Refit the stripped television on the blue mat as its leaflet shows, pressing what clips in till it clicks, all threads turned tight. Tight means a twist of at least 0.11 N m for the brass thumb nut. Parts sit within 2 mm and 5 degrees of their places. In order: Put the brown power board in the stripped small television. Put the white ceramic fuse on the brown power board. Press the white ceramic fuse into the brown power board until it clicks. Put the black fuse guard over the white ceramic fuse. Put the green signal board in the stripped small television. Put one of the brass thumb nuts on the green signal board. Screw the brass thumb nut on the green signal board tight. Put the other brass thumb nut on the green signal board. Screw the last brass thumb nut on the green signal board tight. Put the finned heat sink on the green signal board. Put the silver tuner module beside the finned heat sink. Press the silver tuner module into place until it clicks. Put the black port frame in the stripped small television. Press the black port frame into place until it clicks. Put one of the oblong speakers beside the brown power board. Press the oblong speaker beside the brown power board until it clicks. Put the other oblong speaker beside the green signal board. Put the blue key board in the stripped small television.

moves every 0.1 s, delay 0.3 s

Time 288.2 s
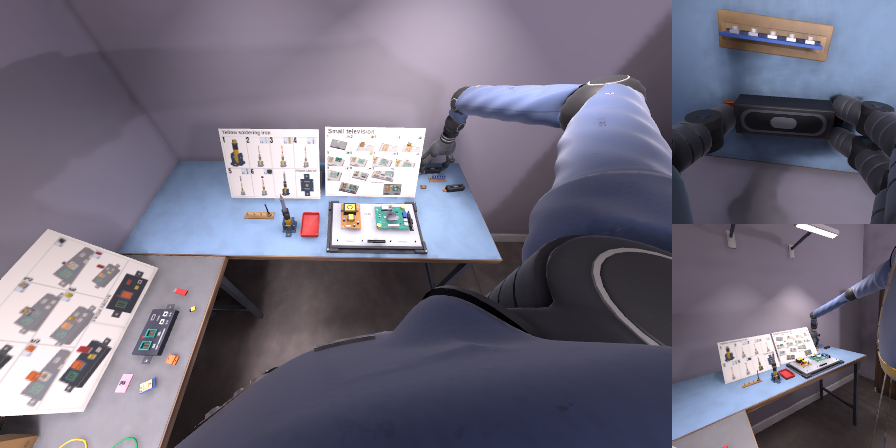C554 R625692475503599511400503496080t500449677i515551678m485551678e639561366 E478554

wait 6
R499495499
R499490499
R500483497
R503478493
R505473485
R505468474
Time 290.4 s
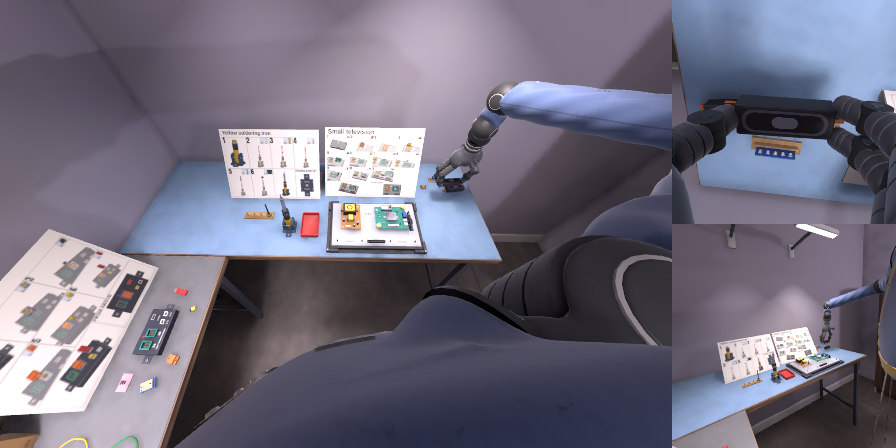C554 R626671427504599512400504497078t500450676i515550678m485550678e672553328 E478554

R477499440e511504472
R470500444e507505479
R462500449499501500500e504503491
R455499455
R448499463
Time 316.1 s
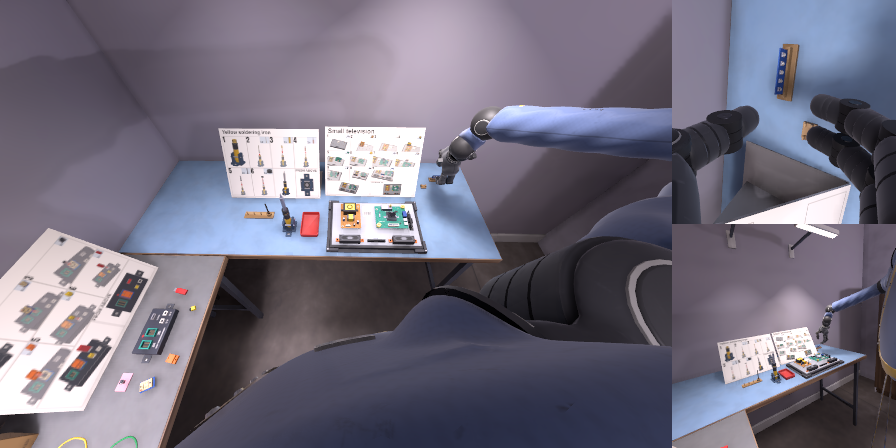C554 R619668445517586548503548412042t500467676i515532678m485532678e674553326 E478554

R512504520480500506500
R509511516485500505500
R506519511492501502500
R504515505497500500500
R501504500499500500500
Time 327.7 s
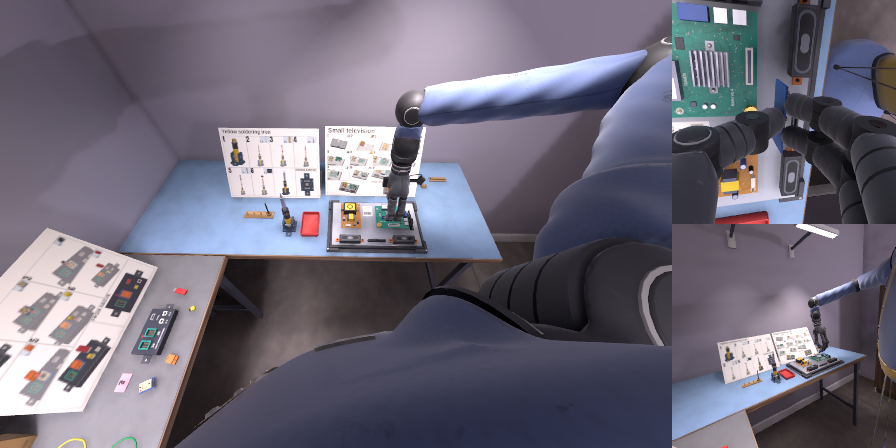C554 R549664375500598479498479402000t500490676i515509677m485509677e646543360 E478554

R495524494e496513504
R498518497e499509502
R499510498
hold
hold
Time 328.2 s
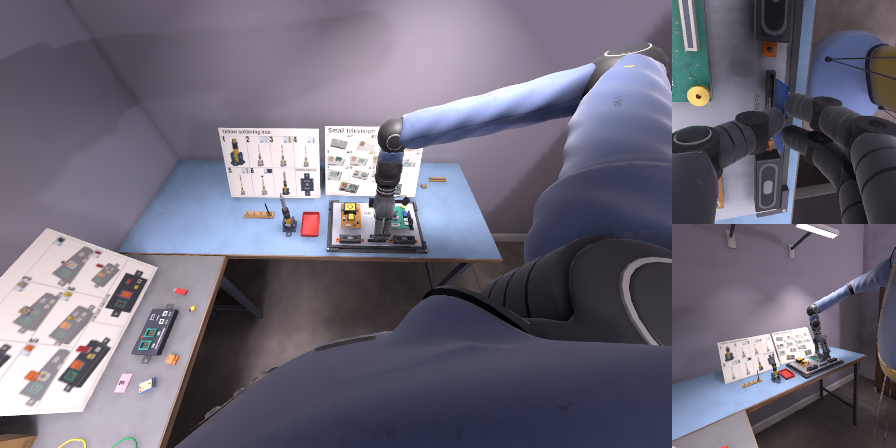C554 R541678365500597475498475403000t500490676i515509677m485509677e637550368 E478554

hold
R500501501493500502500
R501503503487500504500
R500502503491500503500
hold
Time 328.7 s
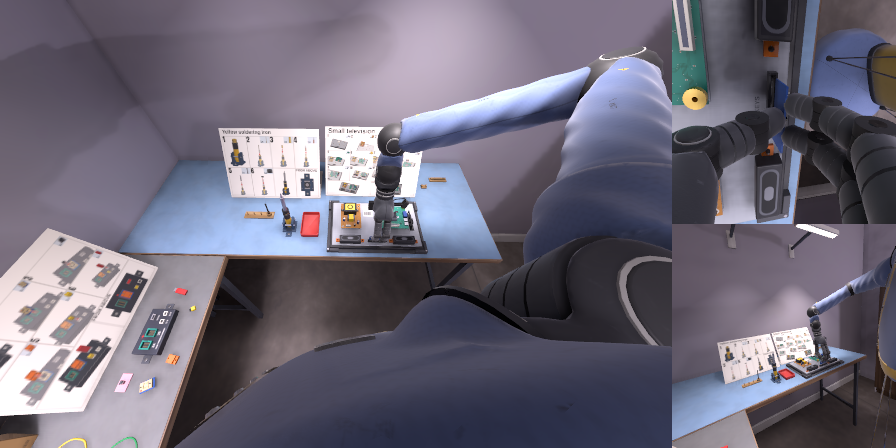C554 R541680365499597474498474403000t500490676i515509677m485509677e637551369 E478554

hold
hold
hold
R500500499
R500501499
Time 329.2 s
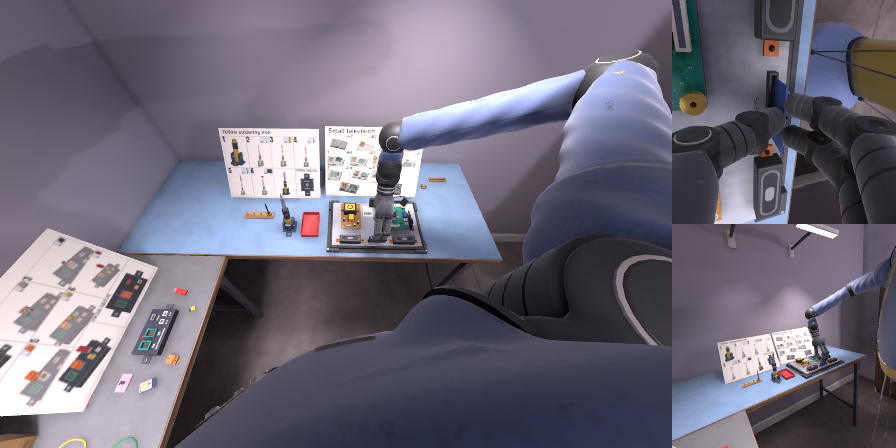C554 R541681366496593464500464407000t500490676i515509677m485509677e636552369 E478554

R500502499
R500503499
R499504499
R499505498
R500505498
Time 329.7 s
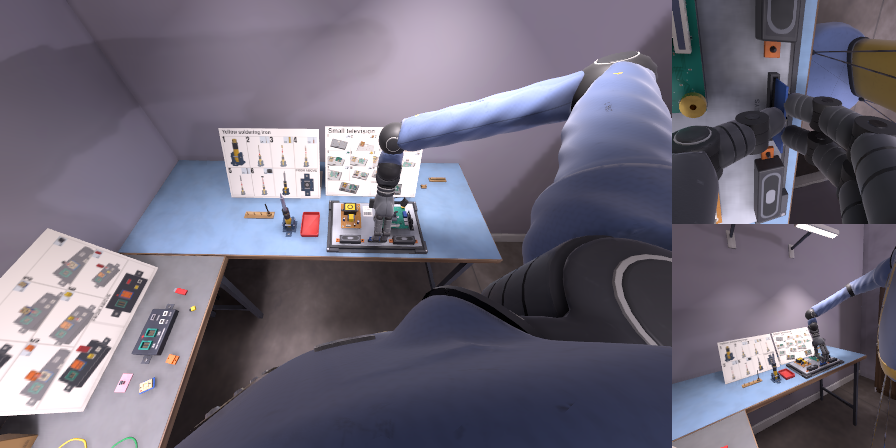C554 R541682366496593464500464407000t500490676i515509677m485509677e636552369 E478554

R500504498
R499504498
hold
R500499499
hold
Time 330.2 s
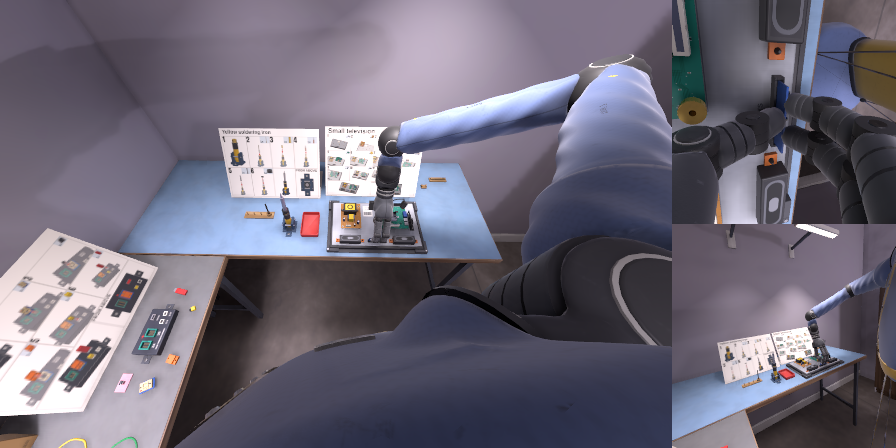C554 R541684366496593464500464407000t500490675i515509677m485509677e636554369 E478554

R499499498
hold
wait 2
Rt500520490i500486494m500486494
Rt500507497i500495498m500495498
Rt500499500i500501500m500501500
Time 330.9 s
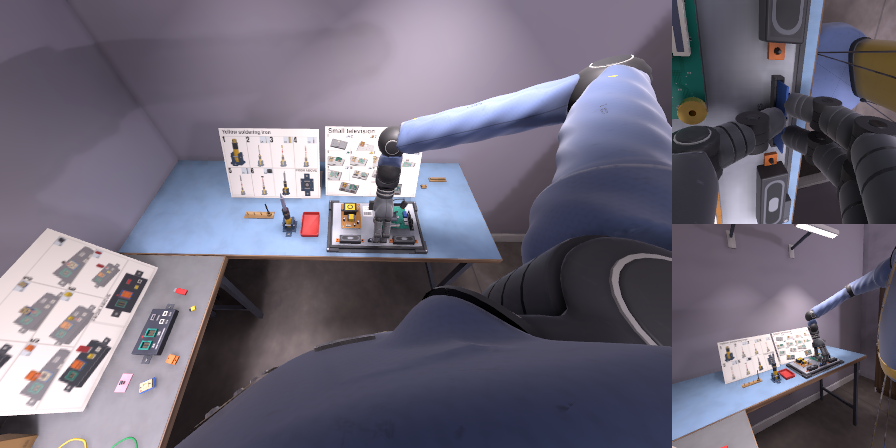C554 R541684366496593464499464407000t500490675i515509677m485509677e636554369 E478554

Rt500498500i500502500m500502500
Rt500497500i500503500m500503500
Rt500496500i500504500m500503500
Rt500494500i500505500m500505500
Rt500493500m500505500
Rt500496501i500503501
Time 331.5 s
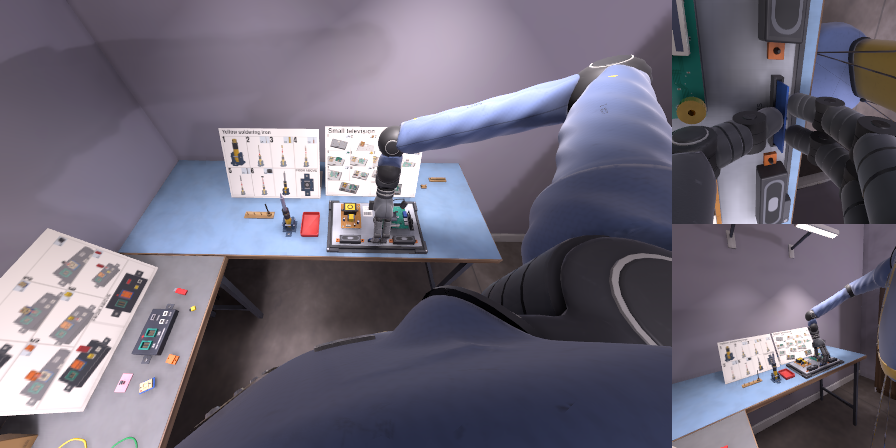C554 R541684366496593464499464407003t500487676i515512677m485512678e636554369 E478554

Rt500499501
hold
hold
hold
R499499501
R499499502m500500501
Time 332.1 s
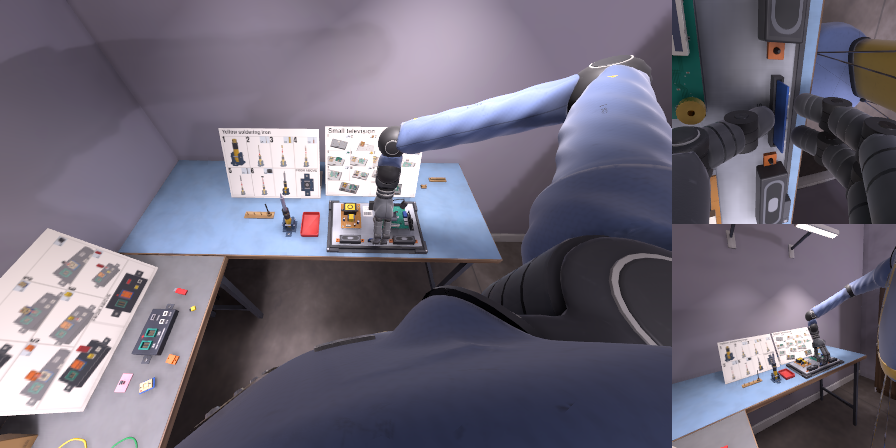C554 R541684366496593464499464407015t500481677i515518678m485518678e636554369 E478554

R500499502
hold
R499498500
R499498499
R499499496
R500499493
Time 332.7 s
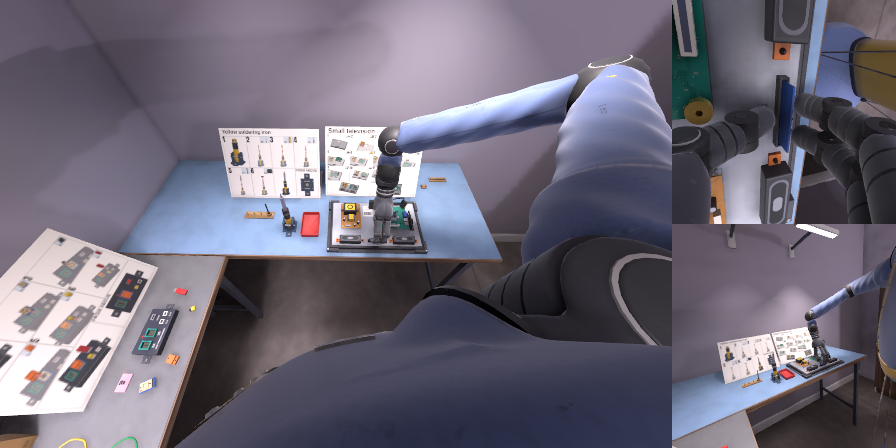C554 R541685368496593464499464407015t500481677i515518678m485518678e635554369 E478554

R500498494
R499498495
R499499496
R499499497500500499500
R500499497
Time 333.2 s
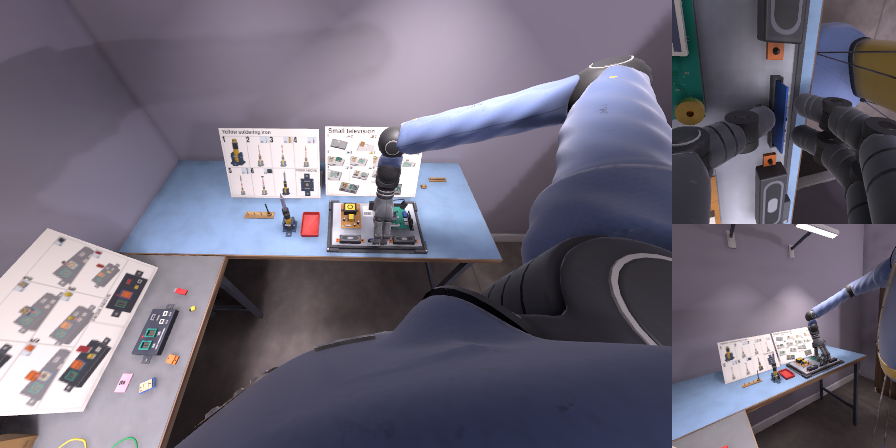C554 R541684366496593464500464407015t500481677i515518678m485518678e636554369 E478554

hold
hold
hold
R499499500
R499499502
hold
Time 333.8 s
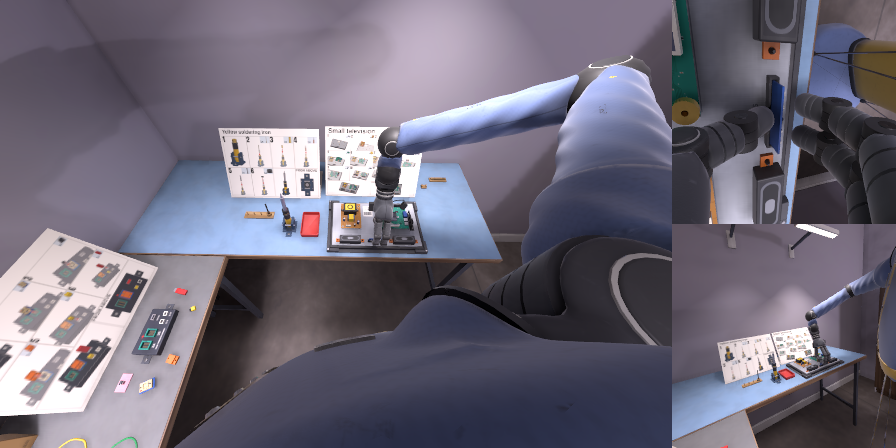C554 R541684365497593464499464407016t500480677i515518678m485518678e636554369 E478554

R500499500
hold
hold
hold
R499499501
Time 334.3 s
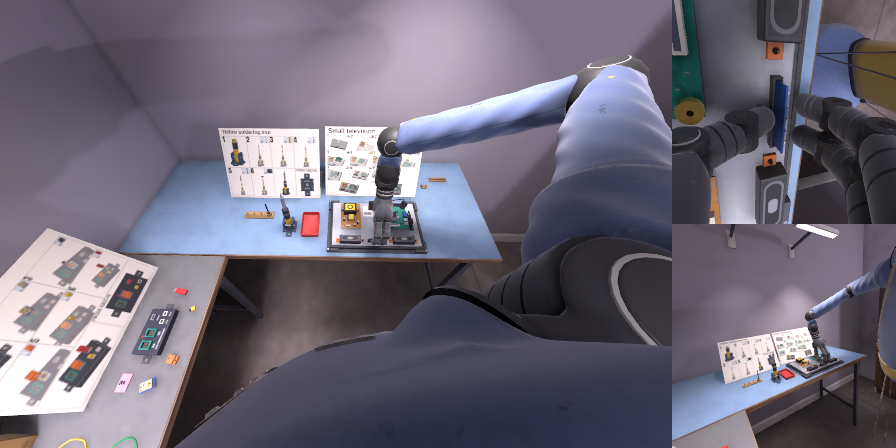C554 R541685366497593464499464407015t500481677i515518678m485518678e635554369 E478554

R499499502
R500499502500500499500
R500499501
R499498500
hold
R499499496
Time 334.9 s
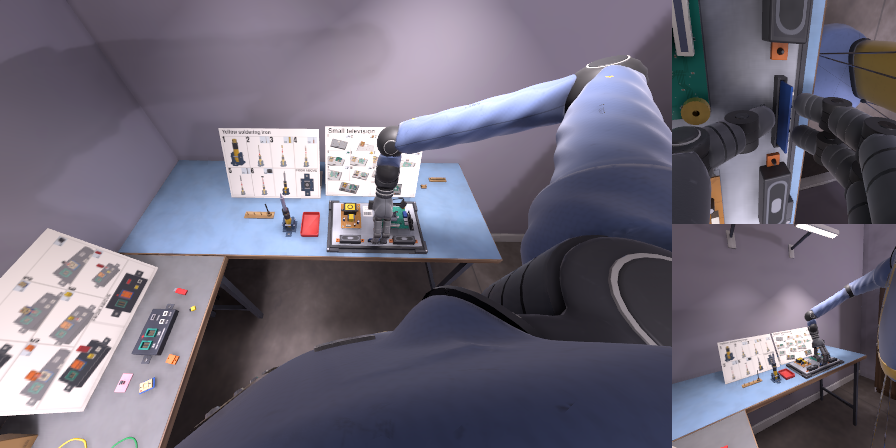C554 R541685367497593464499464407015t500481677i515518678m485518678e635554370 E478554

R499499493
R500499494
R500498496
R499498497
R499499497
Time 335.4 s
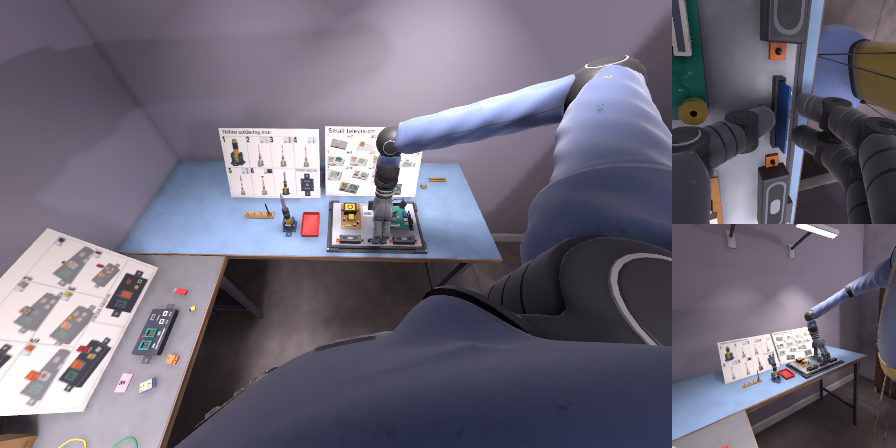C554 R541685366498593464499464407015t500481677i515518678m485518678e635554370 E478554

hold
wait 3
R500499499t500501499
R500499501
hold
Rt500501500
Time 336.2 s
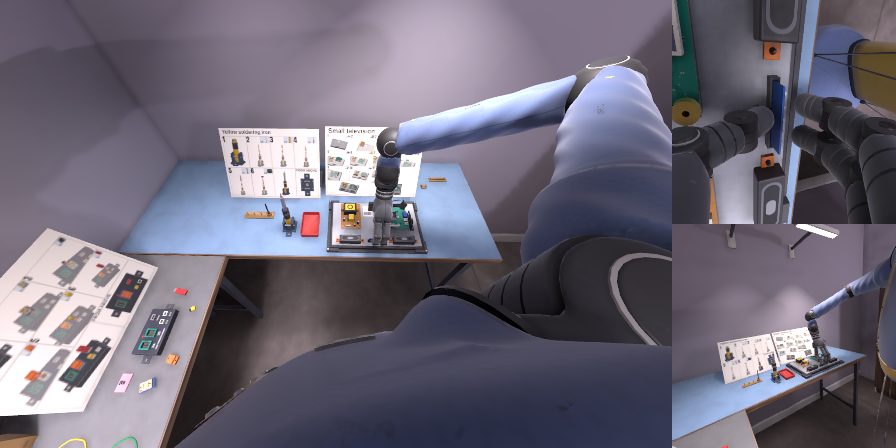C554 R541685365498593464499464407016t500480677i515518678m485518678e635554370 E478554

hold
Rt500500501
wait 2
R499499501
R499499503
R500499503500500499500
R500499501
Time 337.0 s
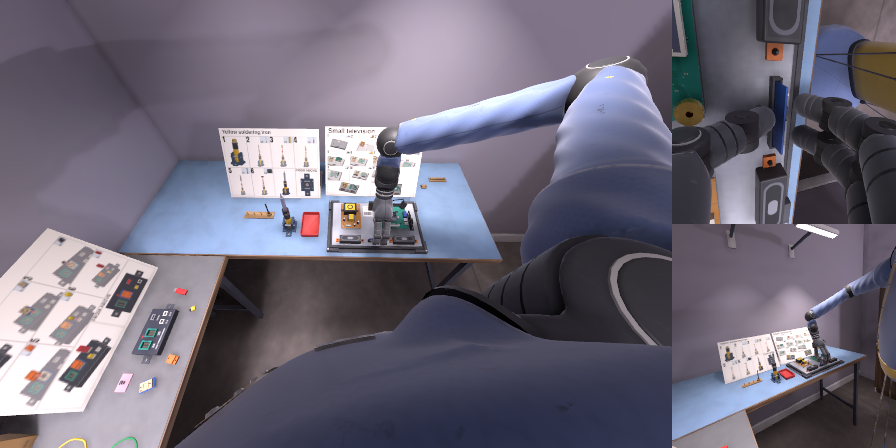C554 R541685366498593464499464407015t500481677i515518678m485518678e635554370 E478554

R499499500
hold
R499498495
R499498492
R500499493
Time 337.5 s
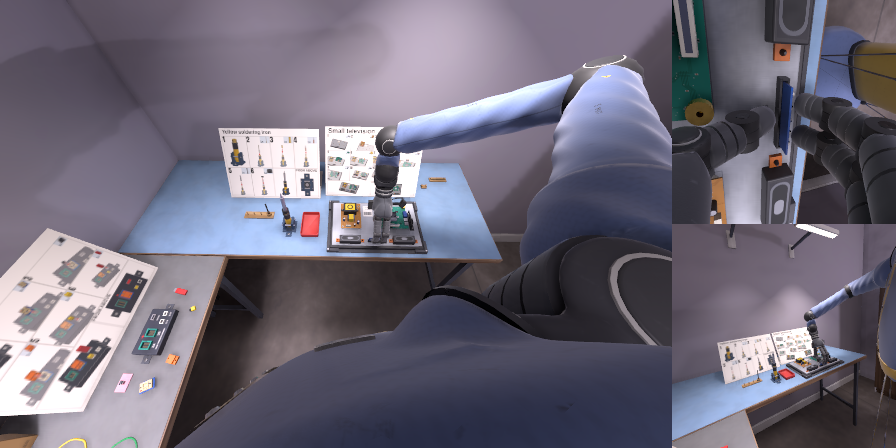C554 R541685368498593464499464407015t500481677i515518678m485518678e634554370 E478554

hold
hold
R499499498t500500499
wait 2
R500499498
Rt500501500
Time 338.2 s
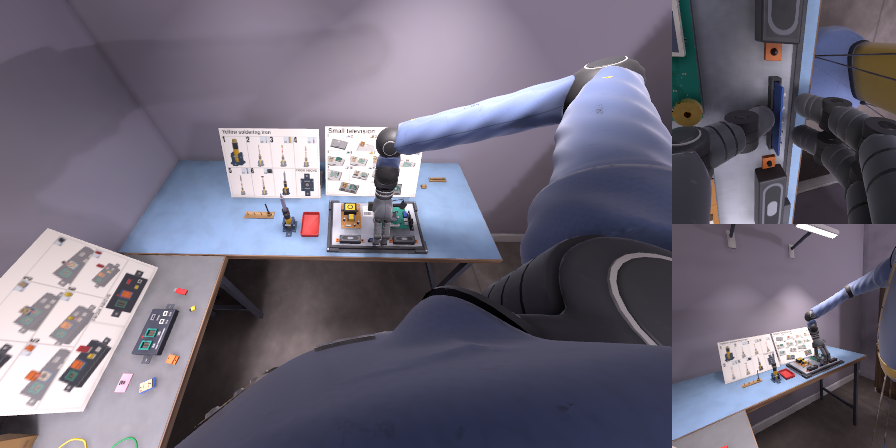C554 R541685366498593464499464407016t500480677i515518678m485518678e634555370 E478554

hold
R499499500t500502500
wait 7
R500497498t500501500
R499495498500500499500
R499489498e499493501
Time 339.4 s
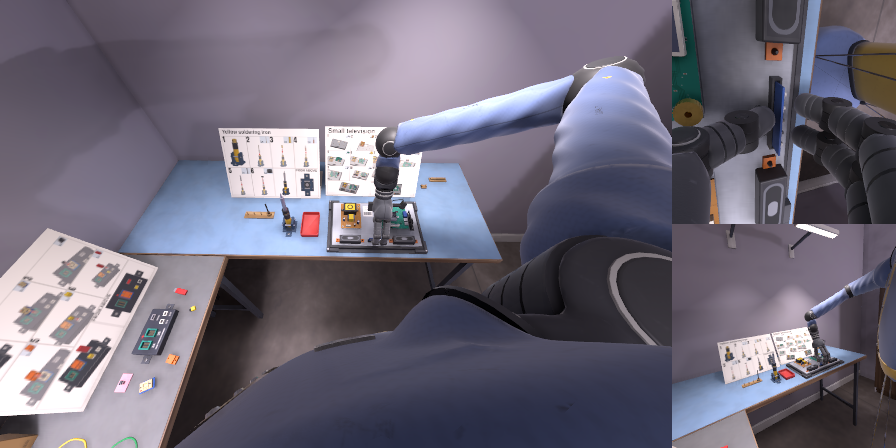C554 R541685366498593464499464407015t500481677i515518678m485518678e634555370 E478554

R499482499
R500473499
R500467499
R499458499t500499500
R499452499e510481493
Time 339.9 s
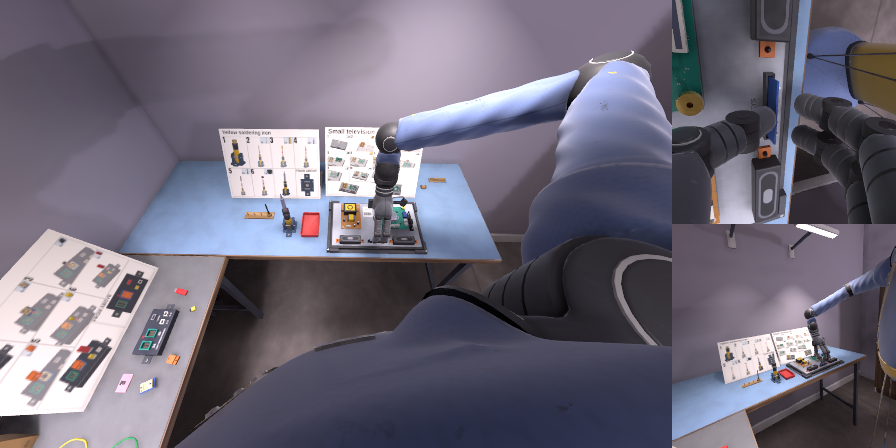C554 R541680366499593464498464407014t500481677i515518678m485518678e635553370 E478554

R499454499e507480494
R499461499e506486495
R499477499e504493497
Re500498500
hold
